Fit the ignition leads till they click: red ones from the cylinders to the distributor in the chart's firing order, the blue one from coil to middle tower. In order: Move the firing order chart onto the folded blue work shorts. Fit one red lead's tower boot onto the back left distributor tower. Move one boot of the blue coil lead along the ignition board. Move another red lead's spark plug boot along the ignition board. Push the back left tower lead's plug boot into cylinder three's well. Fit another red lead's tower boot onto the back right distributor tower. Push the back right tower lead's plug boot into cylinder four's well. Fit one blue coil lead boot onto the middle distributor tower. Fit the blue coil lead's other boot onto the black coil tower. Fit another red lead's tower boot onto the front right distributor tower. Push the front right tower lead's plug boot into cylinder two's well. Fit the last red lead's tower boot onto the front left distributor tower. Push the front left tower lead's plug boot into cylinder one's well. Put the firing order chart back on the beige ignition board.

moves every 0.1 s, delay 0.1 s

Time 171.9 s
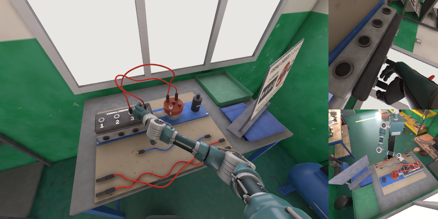C548 R471635373513533594401500514032t515523625i524571625m507570625r490541561l479539556e561619285

R499497496r500499503l500500502
R498494492r500500502
R497491488l500500502
R497488485
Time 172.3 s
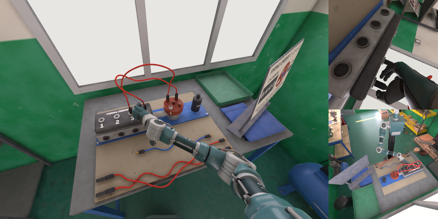C548 R471634371513533594401500514032t515523625i524570625m507570625r490540566l478539559e561619285

R497484481
R496479477
R497475473
R499475468
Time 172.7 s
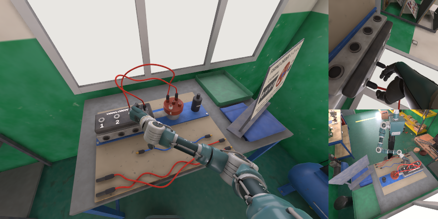C548 R470626363513533594401500514032t515523625i524570625m507570625r490540566l479539560e563619284

R503478461
R508482453
R508490453499501501500
R506499460496504503500e503511483
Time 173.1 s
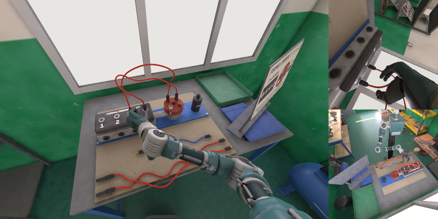C548 R472618346513533594401500513032t515523625i524570625m507570625r490540566l479539560e566621281

R501505471493506506500
R498507481490508509500
R497508488488510510500
R497509490488511511500
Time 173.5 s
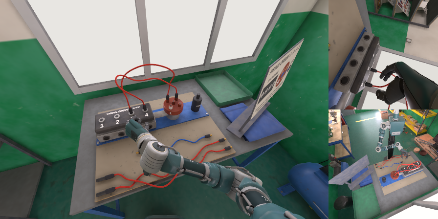C548 R473620335517545588403492523032t515523625i524570625m507570625r490540566l479539560e565626274

R496510491488511511500
R496512491488510511500
R496512492488510511500
R496513492488510510500
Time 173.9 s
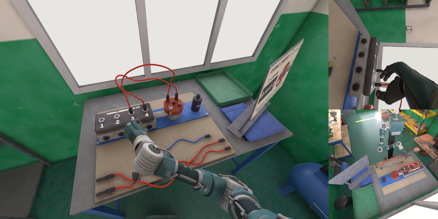C548 R472626331521563575410483539032t515523625i524570625m507570625r490540566l479539560e557631268

R496513493488510510500
R495514493488510511500
R496514493488510511500
R496514492488510511500
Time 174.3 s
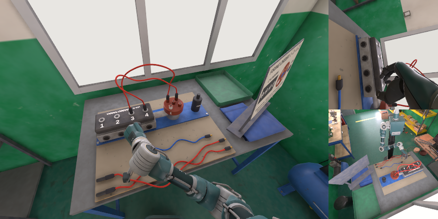C548 R471632328519578559420478556032t515523625i524570625m507570625r490540566l479539560e551635262

R497514493488510511500
R497515494488510511500
R497515495488510511500e490504488
R498515496488510510500e498501497
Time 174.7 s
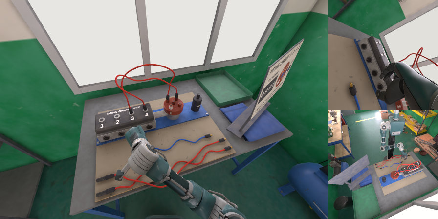C548 R470638325513590542433477571032t515523625i524570625m507570625r490540566l479539560e545638255

R498515497488510510500e502499502
R499516498488510511500e506498504
R499516498488510511500e506499503
R500516498488510511500e508498505
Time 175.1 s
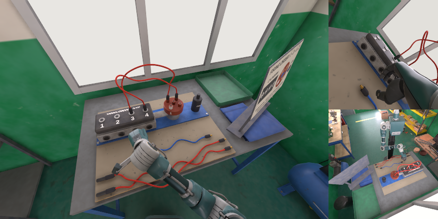C548 R469646323503597524448481583032t515523625i524570625m507570625r490540566l479539560e545638255

R500516499488510511500e508499504
R500517500488510511500e510498505
R500517500489510510500e508498503
R501515500490509509500e507498501
